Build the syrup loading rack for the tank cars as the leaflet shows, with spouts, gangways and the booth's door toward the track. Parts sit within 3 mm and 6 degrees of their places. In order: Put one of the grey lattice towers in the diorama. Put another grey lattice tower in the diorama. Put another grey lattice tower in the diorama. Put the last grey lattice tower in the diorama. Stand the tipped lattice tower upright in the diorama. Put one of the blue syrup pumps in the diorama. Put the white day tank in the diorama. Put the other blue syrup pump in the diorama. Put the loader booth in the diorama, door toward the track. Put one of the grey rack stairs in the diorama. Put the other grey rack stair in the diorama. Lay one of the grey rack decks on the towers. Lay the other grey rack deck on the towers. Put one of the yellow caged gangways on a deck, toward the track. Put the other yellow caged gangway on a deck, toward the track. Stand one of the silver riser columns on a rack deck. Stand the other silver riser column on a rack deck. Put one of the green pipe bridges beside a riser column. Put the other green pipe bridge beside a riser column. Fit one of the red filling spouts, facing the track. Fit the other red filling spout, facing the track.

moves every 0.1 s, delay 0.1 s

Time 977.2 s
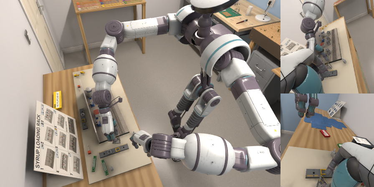C547 R459752394525597495489498401012t521535653i523581655m509554593e459657527 L500719357500600500567500426051t522478653i530407655m506406655e625671323

R500513500e501508498
R499507501e501505500
Re500503500
hold
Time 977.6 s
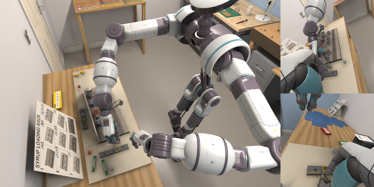C547 R459757394525597495489498401012t521535653i523581655m509554593e460660526 L499719357500600500567500426051t522478653i530407655m506406655e625671323

hold
hold
Rt500503500i500497500
R500500499500499499500t500504500i500496500
Rt500504500i500496500
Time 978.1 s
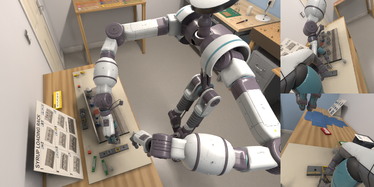C547 R459757394525597495489498401011t521536653i523580655m509554593e460660526 L500719357499600500567500426051t522478653i530407655m506406655e625671323

Rt500504500i500495500
Rt500503500i500495500
Rt500503500i501495500
Rt500504500i501495500
